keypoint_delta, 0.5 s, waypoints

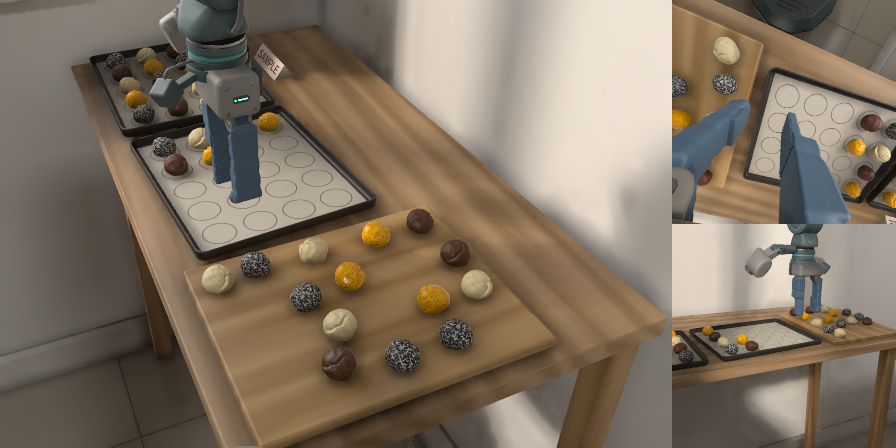R -129 467 736, -1 100 -1, -49 0 87, 43. Camera 555, 0 59 80, 100 0 0

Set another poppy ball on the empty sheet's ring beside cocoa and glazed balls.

R525518422
